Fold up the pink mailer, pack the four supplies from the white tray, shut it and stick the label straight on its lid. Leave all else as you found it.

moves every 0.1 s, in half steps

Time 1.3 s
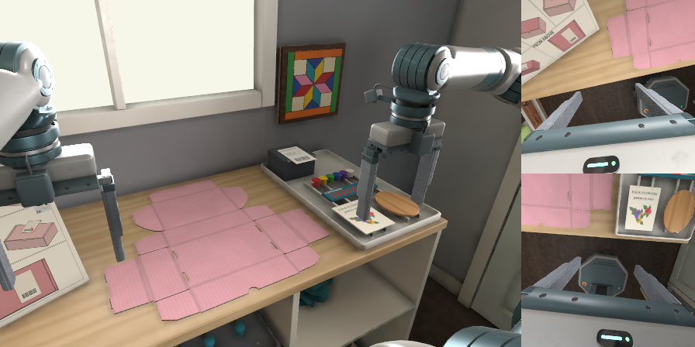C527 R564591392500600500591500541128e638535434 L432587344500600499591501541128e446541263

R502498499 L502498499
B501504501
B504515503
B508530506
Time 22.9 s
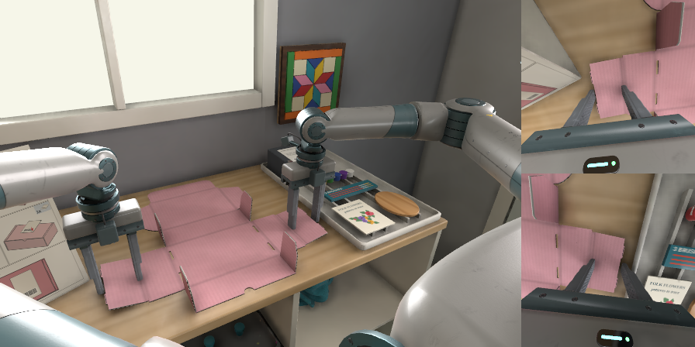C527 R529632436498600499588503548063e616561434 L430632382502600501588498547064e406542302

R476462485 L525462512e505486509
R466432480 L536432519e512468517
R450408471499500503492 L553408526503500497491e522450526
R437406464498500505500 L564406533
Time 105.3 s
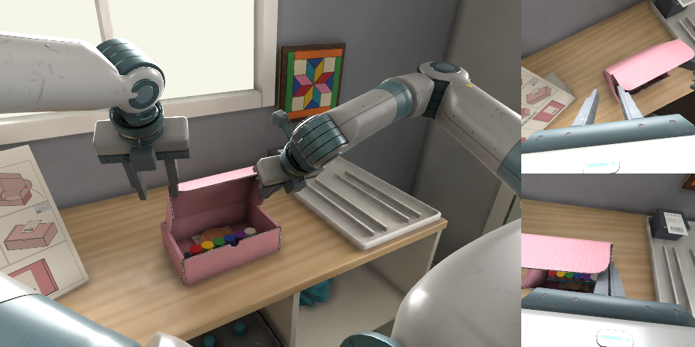C527 R502601422467573560589503546002e593541430 L454581388494589545599500514045e414510286

R511530488523500513500 L527474516477548493510
R511532488523500513500 L532478521477548493500
R508530487521500512500 L535478522477548493510
R507524489513500508500 L537480523477548495500e519502574
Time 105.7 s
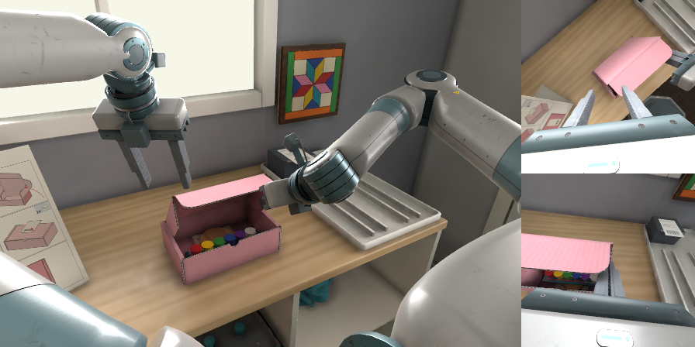C527 R503606420461559571589503546002e589546430 L458577391507594533599497488065e415511292

L537480523477548495509e525500580
L538482525477548495500
L538484525477548493506
L537492523477548493500
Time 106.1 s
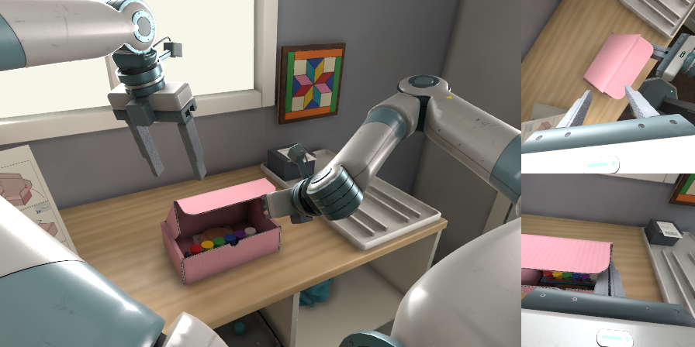C527 R503607420460555573589504546002e587548430 L463574395517597518593491464080e419511304

L537498523477548493505
L539506521477548495500
L539512521477546495500e544520599
L539520521475546496500e549524600
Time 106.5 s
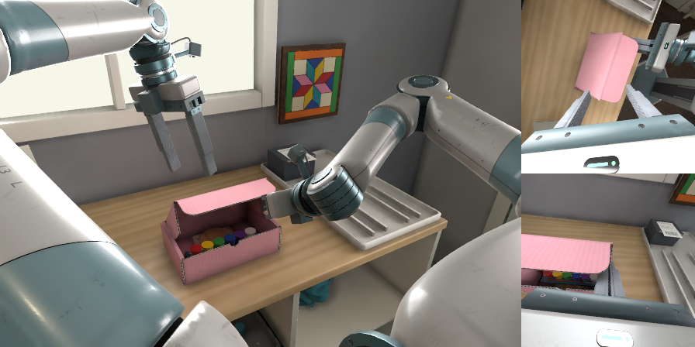C527 R503607420460555573589504546002e586548430 L469575398522597500580481443085e424514319

L539528521475546494500e553530600
L539538521475548494500
L538546519477548493500
L538554519477548495500
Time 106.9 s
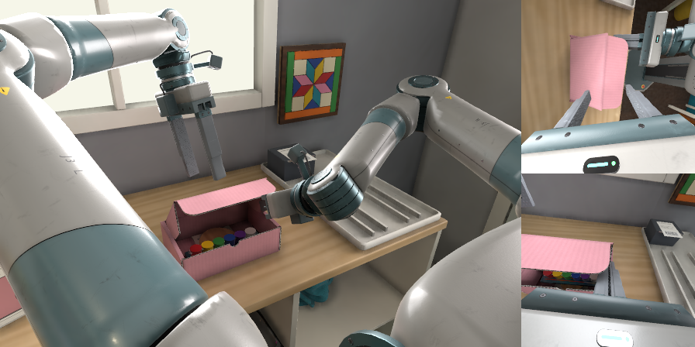C527 R503607420460555573589504546002e586548430 L475580402523595480563470428085e432519334

L536562517479544494500
L528564514484534497500
L517560507489522498500e529542547
L509542501
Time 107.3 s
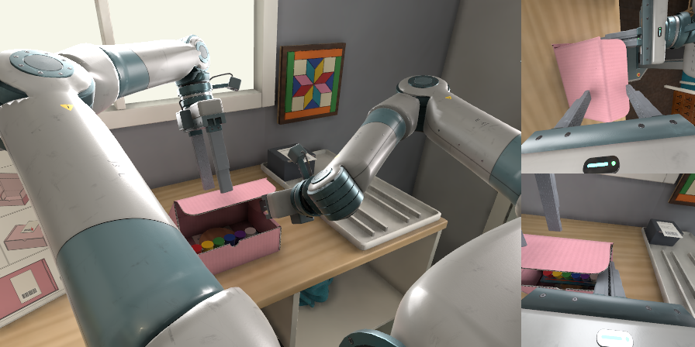C527 R503607420460555573589504546002e586548430 L479590404520592466547461421085e439527345

L504524499
hold
hold
hold
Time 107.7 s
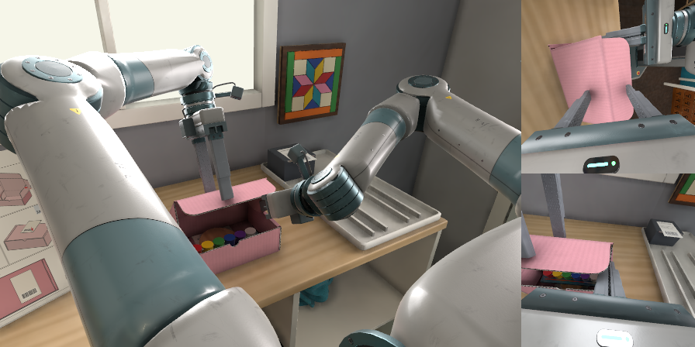C527 R503607420460555573589504546002e586548430 L480593404520592465545460420085e440528347

hold
R502498499500500500500
hold
hold
hold
R501498497
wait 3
R501498497501500502514
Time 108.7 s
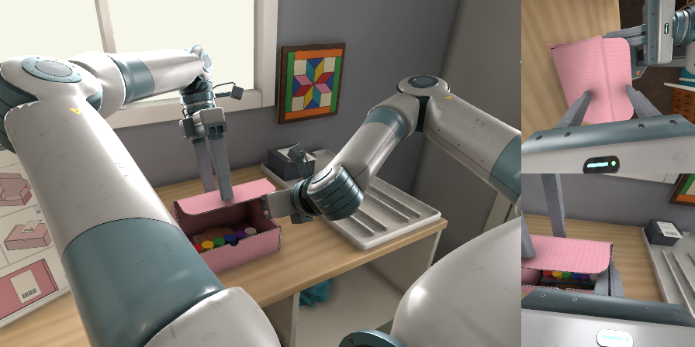C527 R504607420460555573589503546002e586548430 L480593405520592465545460420085e439528347

hold
hold
R500498500500500500500
R504502492497500499500
R519512468494500496500
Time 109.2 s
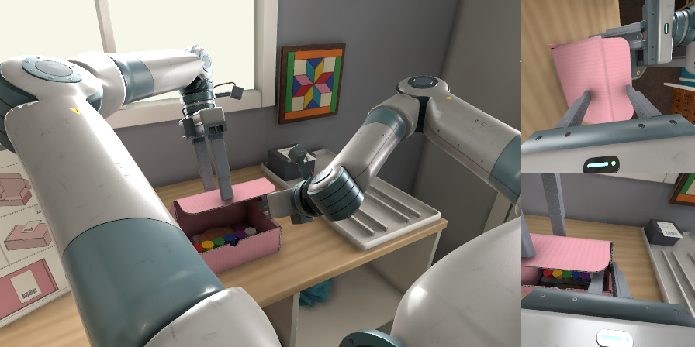C527 R504607420460555573589504546016e586548430 L480593405520592465545460420085e440528347

R533520447490498495500e487492494
R536520452485496494500e508472497
R533512472479494494500e539464502
R527506493475492494500e573470511
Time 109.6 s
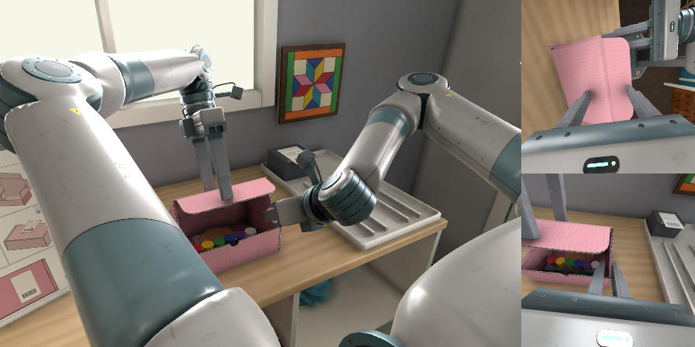C527 R508610413460561569588504547016e587546429 L480593404520592465545460420085e440528347

R524504502473490494493
R518502509473490494500
R510500511473490494493 L501500497503500501500
R507500515473490494500 L501502497505500502500
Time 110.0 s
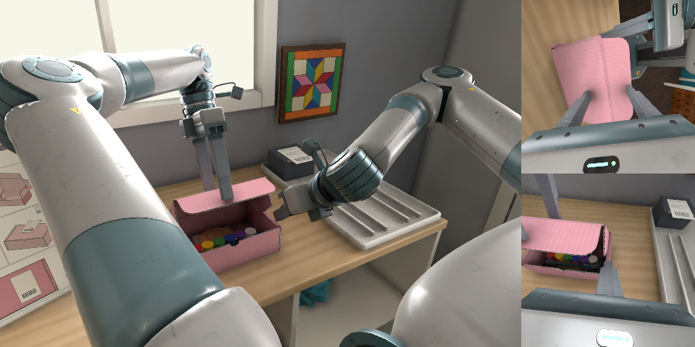C527 R511610414459571557586509550000e599543431 L480593405520592465545460420085e439528347

R503502516473492494500 L502506495510500505500
R498508513480494496500 L506508492513500506500
R492518509 L506512492515500507496
R492528503 L504516494521500512500
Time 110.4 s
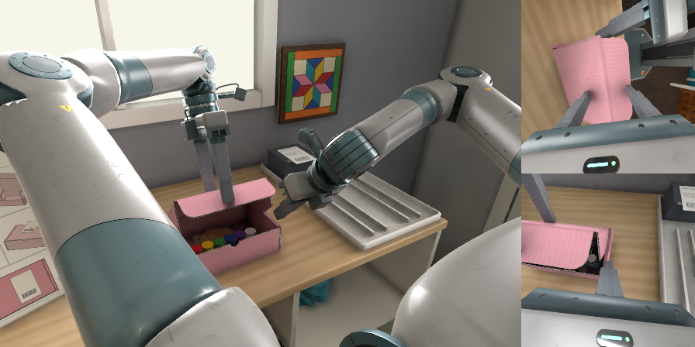C527 R511612417459579547584513552000e607544432 L480594404517594471546466418081e437527344

R494532500 L501518497529500516492
R497526499 L497518503536500519500
L496516508539500521495e481468462
L496518508536500519500
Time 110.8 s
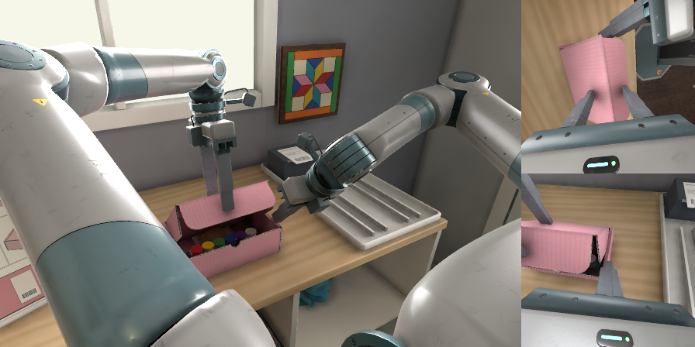C527 R510614417459578547584513552000e607547432 L480597404508599487548485414068e434523338

L496516506534500518495
L497516503531500517500
L497514503529500518495
L499516503529500516500
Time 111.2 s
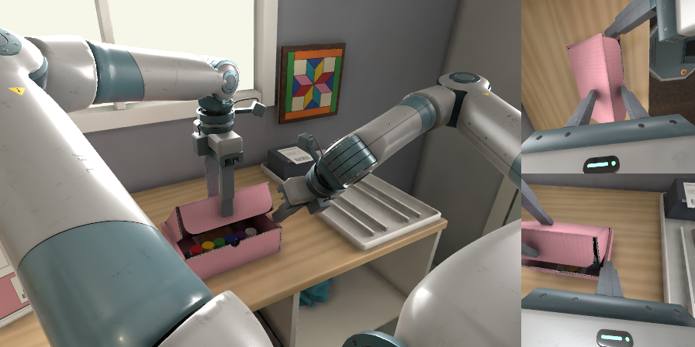C527 R510614417458578547584514552000e607547432 L480599405498600504549505413059e432519334

L499516503529500516495
L499516503530500515500e498480482
L499516503529500516497
L500518500529500516500
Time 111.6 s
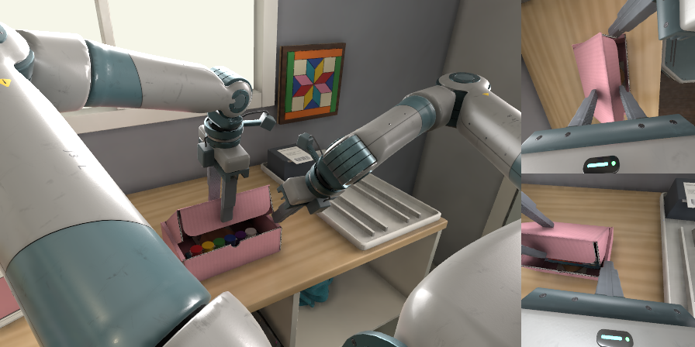C527 R510614417458578547584514552000e607547432 L480602405489598519548522415052e431515330

L501522496526500514500
L502524493524500515500
L502528493524500515500
L501532491527500516500
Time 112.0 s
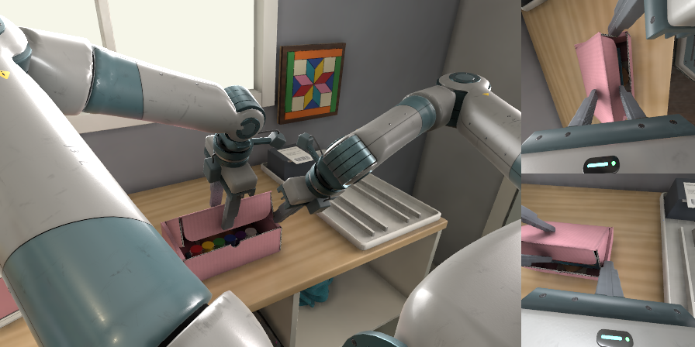C527 R510614417458578547584514552000e607547432 L480605405482593533546538419052e432514330

L503536490529500518503
L503534490527500516500
L502528493518500511500e510508518
L502516495503500501497
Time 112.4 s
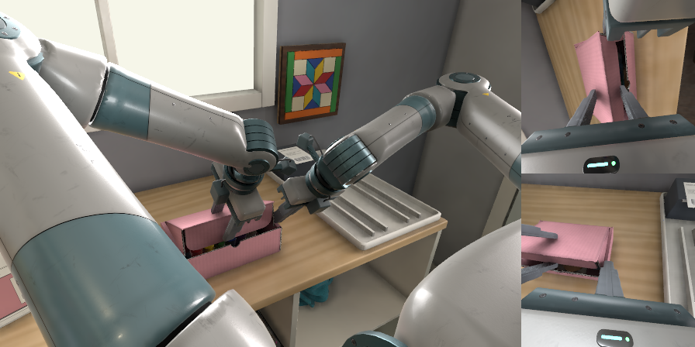C527 R510614417458578547584514552000e607547432 L481609403474585546542553426056e433514332

L502506495487500494500
L502500495477500487500
L502498493469500483500
L504498492463500479500
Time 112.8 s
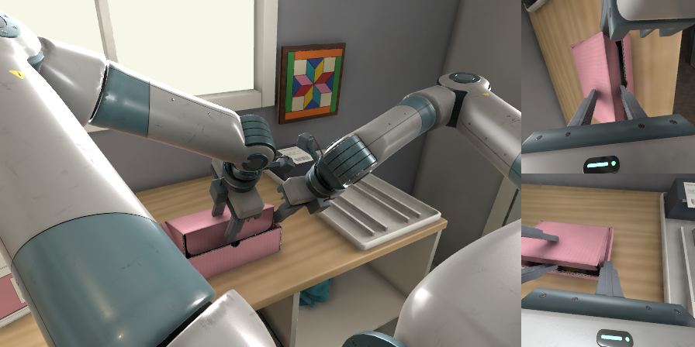C527 R510614417458578547584514552000e607547432 L481610403478589539544545422055e433514331

L504500488460500476506
L509508482458500476500
L512516479458500476513
L514524478461500477500e497536522
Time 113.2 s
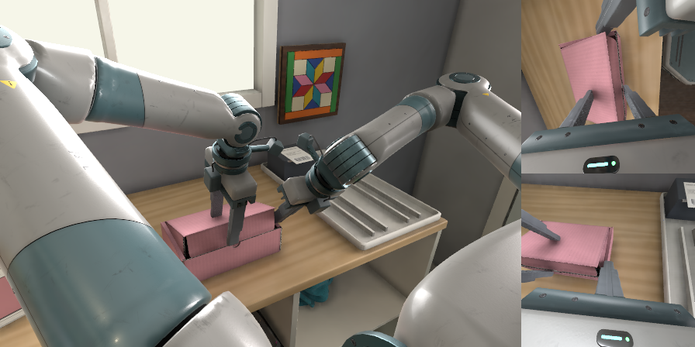C527 R510614417458578547584514552000e607547432 L482611401489597519548522415072e431517332

L513528481468500481505
L510536486476500485500
L506538492484500491500
L502530495
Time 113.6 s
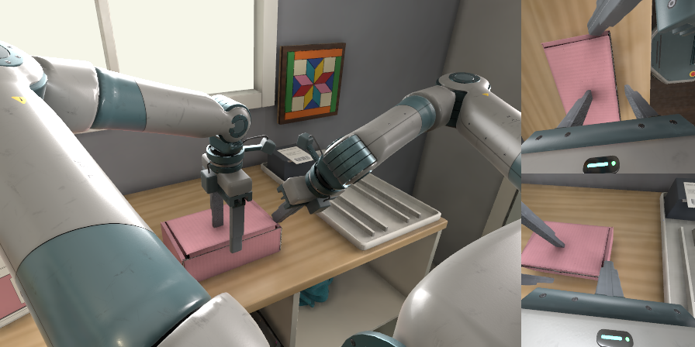C527 R510614417458578547584514552000e607547432 L483615399497600505549506413078e431522334

hold
hold
hold
R511494502499498496500e512486498 L501484497
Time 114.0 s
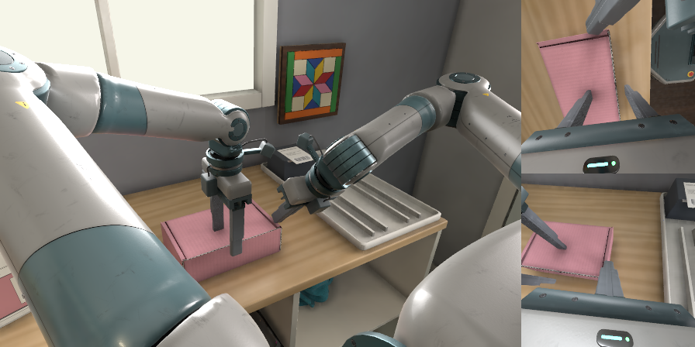C527 R510614417458578547584514552000e607547432 L483616399497600505549505413078e431523335

R523472511500496494510e527466493 L497458497497500497492
R536460526508488487506 L479430494500500494500
R544454542517480482500 L455412492504500488489
R545462550523472475500 L425420485507500483500e438500418
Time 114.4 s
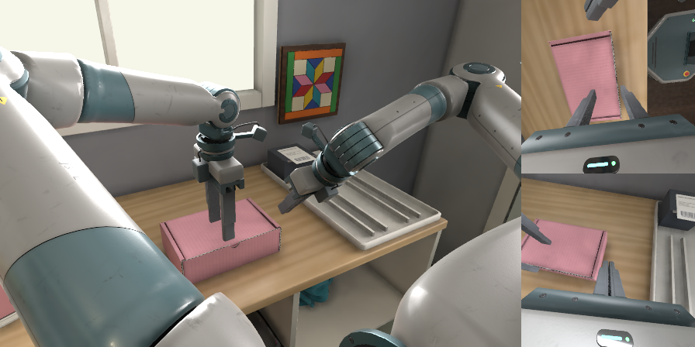C527 R516609422460579547581506559002e613541431 L479607398501600505549504413058e428521331

R540478556526470472507 L402438485509500478487e425520403
R537488559528468471500 L387454486511502475500e421534398
R536494562528468471500 L380464484510502473488e423546397
R538494561528466471500 L380466484512502473500e431550403
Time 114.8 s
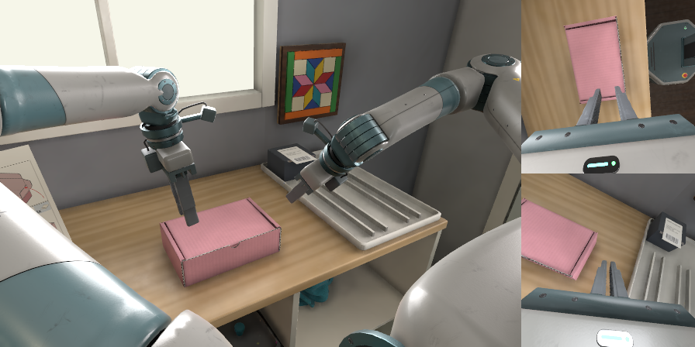C527 R521607431463577552569485571008e621537430 L462599396515598510549501413033e417524315

R537494559528466471505 L382468483511500475495
R538496561528468469500 L402474485510500480500
R537496559528468469500 L424480488507500485500
R538496561528468469500 L455486492
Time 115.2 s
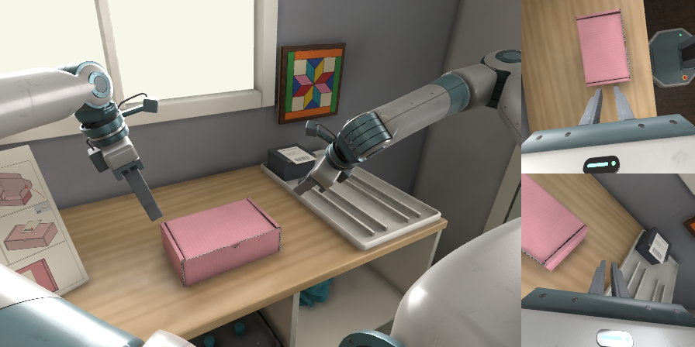C527 R527607440466575557551464578013e627535429 L447596394526595515549500413028e408531302

R537496559526468472505 L478492497502500495500
R538496561526468472500
R537496559526468472503e539492489
R537494559528466471500e538490487
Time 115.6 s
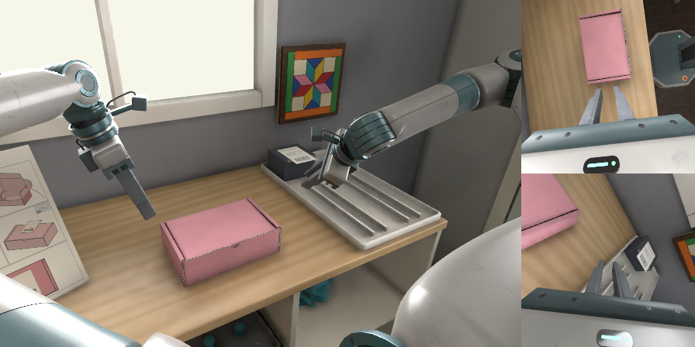C527 R532606450466571561530446579021e633534427 L446595394527595515549500413028e407532300

R537496559528466471500
R537496559528466471500 L501498497
R538496561528468471505
R537496559528468471500
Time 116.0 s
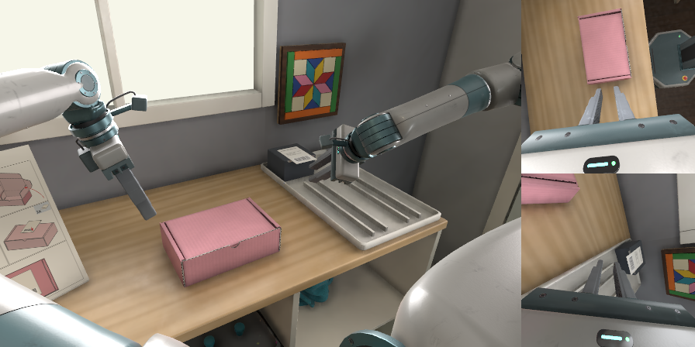C527 R537606460465567566506432573026e640533425 L446595394527595515549500413028e407533300

R537496559528468471500
R536496562528466471500
R531500567526468472504e538526493
R519510580525470475500
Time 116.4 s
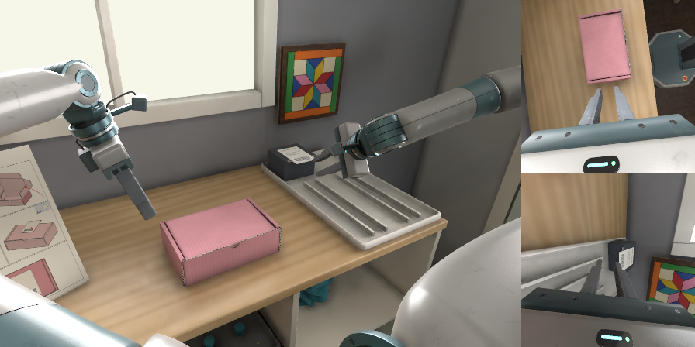C527 R542606470463563569483423561030e647534423 L446595394527595515549500413028e407533300

R504522592520474478500e510544509
R490528584514482485500e491548516
R483526567e479540518
R486518541e484532514
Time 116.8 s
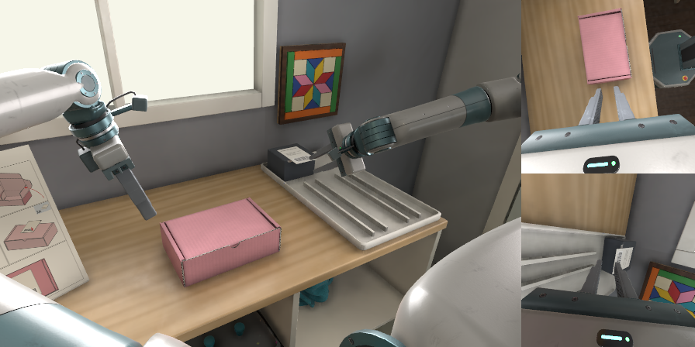C527 R541610482462561569471421554030e647540425 L446595394527595515549500413028e407533300

Re486516509
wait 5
R499498498
hold
hold
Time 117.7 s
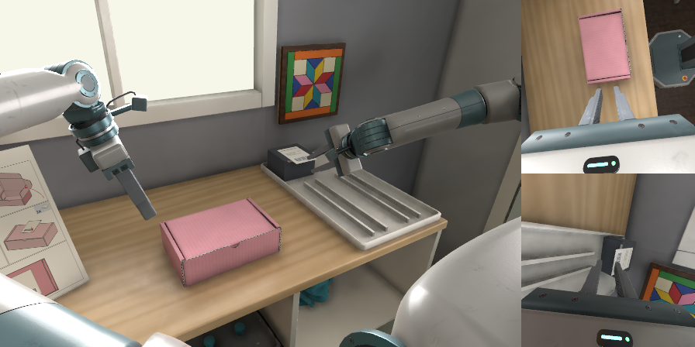C527 R540611484462561570471420553030e646542426 L446595394527595515549500413028e407532300

R486502522
R475506544
R467506560
R469504559
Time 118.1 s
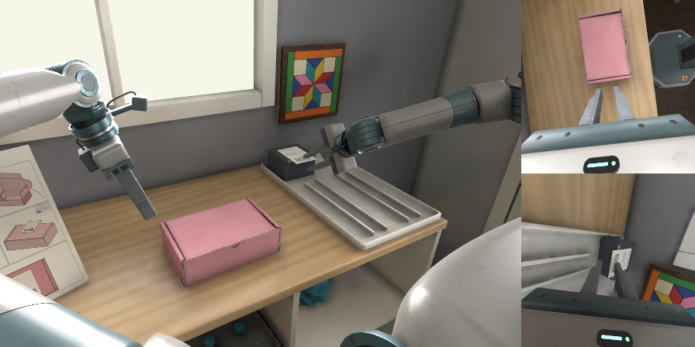C527 R537612489462561570471421553030e642543427 L446595394527595515549500413028e407532300

R478494541
R489486523503502501486
R496480508
R501480502
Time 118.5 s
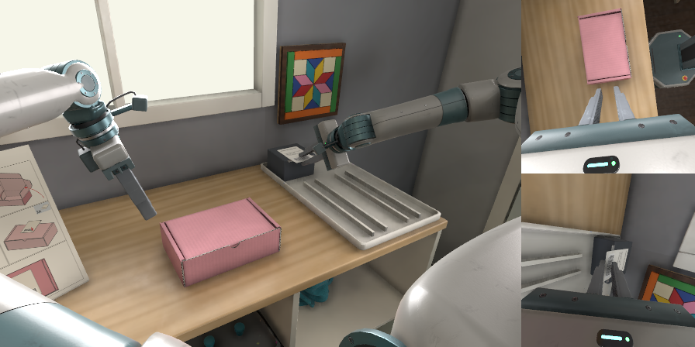C527 R535611494462560570471420553016e639542428 L446595394527595515549500413028e407532300

R499486503500500500484
hold
hold
hold
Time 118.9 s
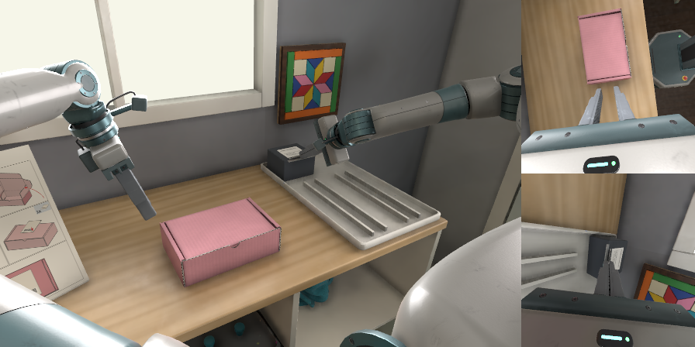C527 R534608495462560571472420552000e639541428 L446595394527595515549500413028e407532300

hold
hold
R502492495e495486498
R506472492
